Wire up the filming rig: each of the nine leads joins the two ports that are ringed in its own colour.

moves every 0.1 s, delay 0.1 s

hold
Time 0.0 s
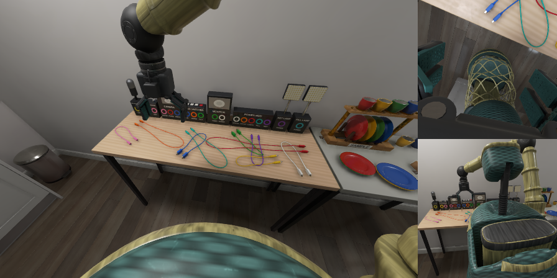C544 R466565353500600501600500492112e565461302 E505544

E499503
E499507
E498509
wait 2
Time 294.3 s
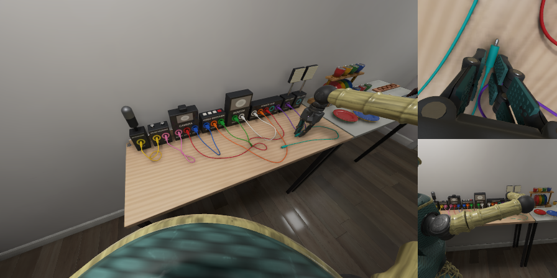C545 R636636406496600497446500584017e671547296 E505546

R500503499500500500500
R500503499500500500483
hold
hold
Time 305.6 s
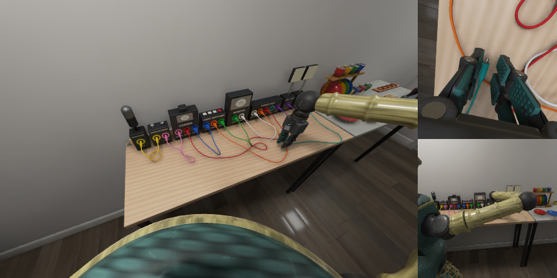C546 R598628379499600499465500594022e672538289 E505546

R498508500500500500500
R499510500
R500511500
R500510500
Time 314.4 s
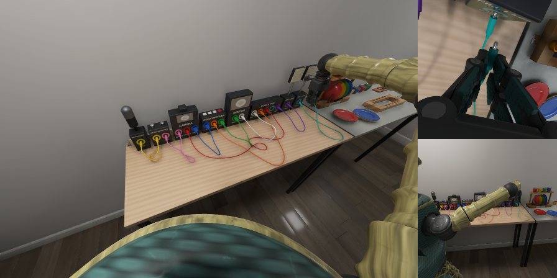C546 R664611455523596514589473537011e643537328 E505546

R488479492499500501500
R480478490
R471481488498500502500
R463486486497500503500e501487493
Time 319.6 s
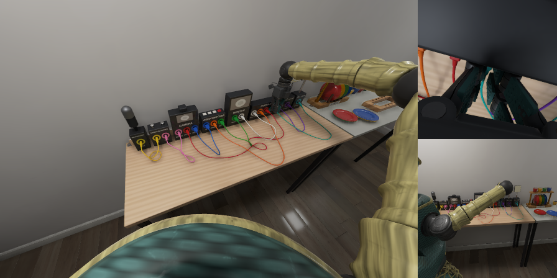C545 R608622445503600494593500538011e634535336 E505546

R498499504
R498499503
R498499502
R499499502
hold
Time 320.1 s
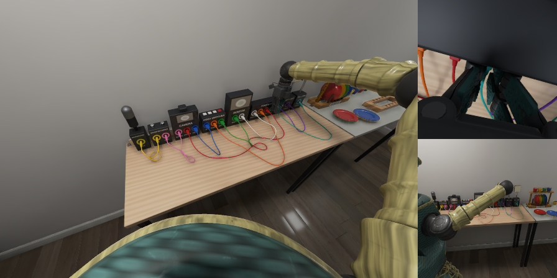C546 R608622445503600494593500538011e634535335 E505546

hold
R498499502501500500515
hold
hold
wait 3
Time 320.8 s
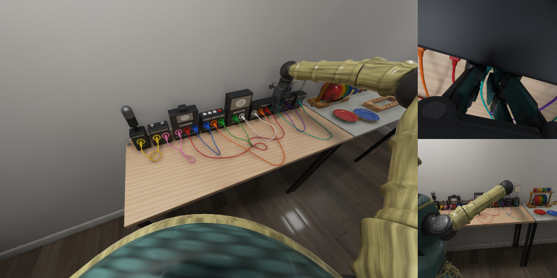C546 R608622445503600495593499538014e634535335 E505546

hold
hold
hold
R500499499
R500497499
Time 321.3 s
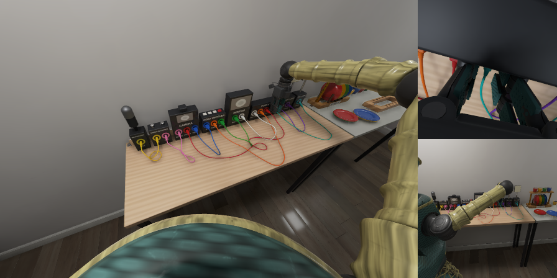C546 R608622445503600495593499538026e634535335 E505546

R500494499
R500491499
R500486498
R502479498501500500503
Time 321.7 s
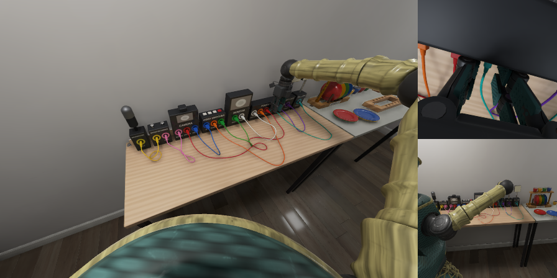C546 R608620445503600495593499538026e635533334 E505546

R505472499502500500500e505490492
R511468500503500500504e507489489
R517466503505500500500e509488487
R526467506507500500500e512491485
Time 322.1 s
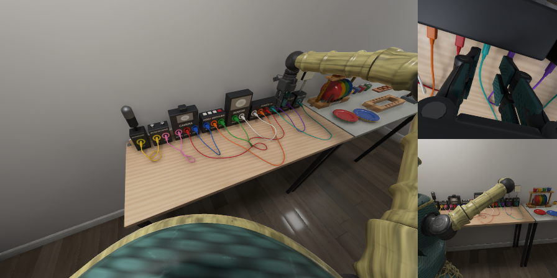C546 R611609445503600498593498538032e637529331 E505546

R535471509509500499500e514494484
R545479511511500499500e518499482
R552488514513500499500e521505481
R556497515515500499503e523510481
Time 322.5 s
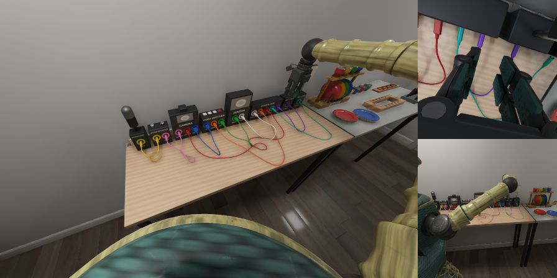C546 R626597448503599511593493537032e643526324 E505546

R555506515515500499500e523515482
R551515513515500499500e524519482
R544523512515500500500
R534529509514500500500
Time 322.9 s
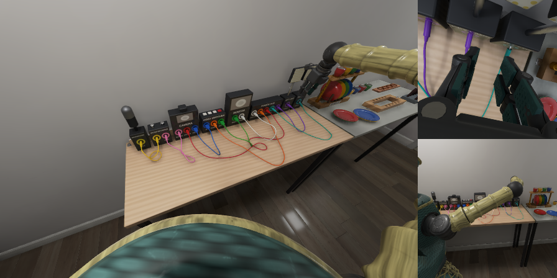C546 R650599455504595532592484535035e653533317 E505546

R524534506513500499500
R514534504511500499500
R507531502509500500500e512518491
R502526501506499500500
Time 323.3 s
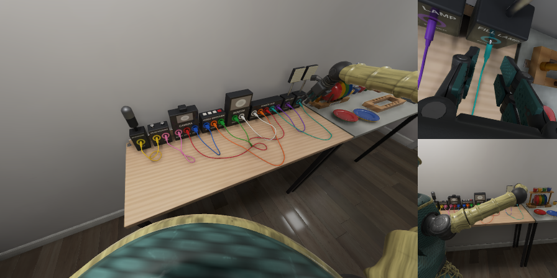C546 R662613458504587549592478532035e660541311 E505546

R501518500
R498511499502500500500
R498505499
R499501499
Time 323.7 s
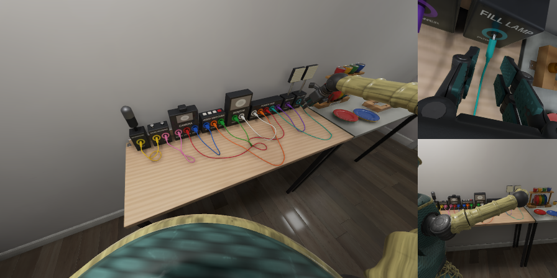C546 R662621458503584554592476531035e662545310 E505546

R499500500
hold
R498499501
hold
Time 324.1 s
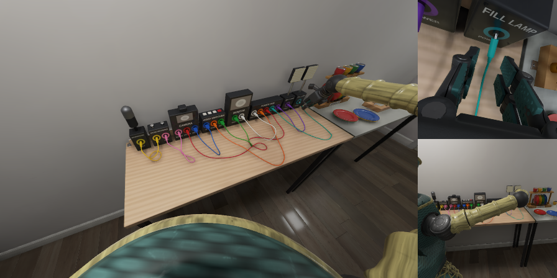C546 R662622458503584554592476531035e662545310 E505546

R500499499500499500487
R501499499501498500500
R501500500502497500500
R501503503502497501500
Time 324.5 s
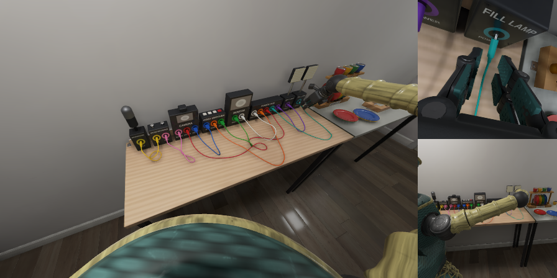C546 R663622458503584555592476532021e662546309 E505546

R501507505502497501500
R501510506502497501500
R500511507
R500510508501499500500
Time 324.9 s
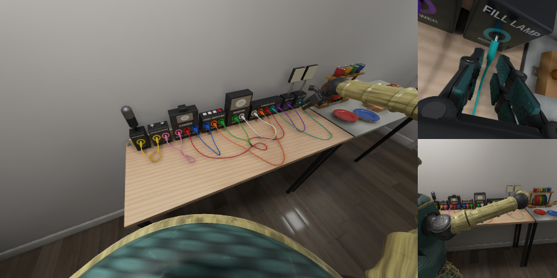C546 R663625460499582557590476536022e663549310 E505546

R499509507
R499506505
R499504503
hold
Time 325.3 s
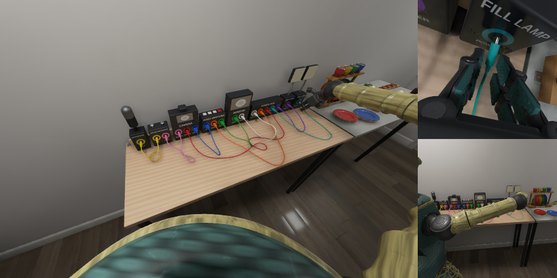C546 R663629463498582558590476536022e661552313 E505546

hold
R499498499500499500479
hold
R499499500500500500500
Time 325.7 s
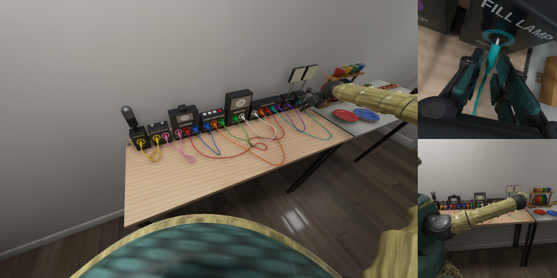C546 R663629463498582558590476537018e661552314 E505546

hold
hold
hold
R499499500499500500500
R499498500498501499500
